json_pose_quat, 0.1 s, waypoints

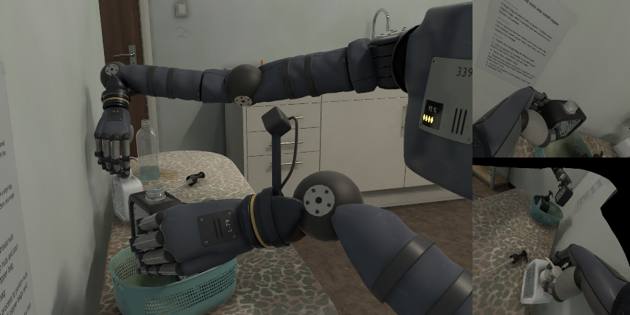R 619 -414 842, 1 0 -100, 7 100 0, 20, tips 15 29 124, 21 66 125, 3 64 125, -13 58 122, -27 60 109. L 548 38 887, 34 -83 -44, -93 -35 -6, 34, tips 15 -21 124, 21 -71 126, 4 -70 125, -12 -70 121, -27 -88 110. Camera 555 565 1126, -19 -94 -27, -98 20 -3
{"right": {"position": [0.619, -0.414, 0.842], "rotation": [0.004, 0.033, 0.999, 0.002], "gripper": 0.020, "thumb": [0.015, 0.029, 0.124], "index": [0.021, 0.066, 0.125], "middle": [0.003, 0.064, 0.125], "ring": [-0.013, 0.058, 0.122], "little": [-0.027, 0.060, 0.109]}, "left": {"position": [0.548, 0.038, 0.887], "rotation": [0.281, 0.688, -0.496, 0.449], "gripper": 0.034, "thumb": [0.015, -0.021, 0.124], "index": [0.021, -0.071, 0.126], "middle": [0.004, -0.070, 0.125], "ring": [-0.012, -0.070, 0.121], "little": [-0.027, -0.088, 0.110]}}

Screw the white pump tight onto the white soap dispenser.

{"right": {"position": [0.619, -0.415, 0.837], "rotation": [0.004, 0.036, 0.999, 0.002], "gripper": 0.005, "thumb": [0.017, 0.050, 0.117], "index": [0.020, 0.051, 0.121], "middle": [0.005, 0.053, 0.121]}, "left": {"rotation": [0.279, 0.690, -0.492, 0.451], "gripper": 0.020, "thumb": [0.016, -0.055, 0.112], "index": [0.020, -0.051, 0.120], "middle": [0.004, -0.060, 0.122], "ring": [-0.012, -0.064, 0.120], "little": [-0.028, -0.089, 0.110]}}
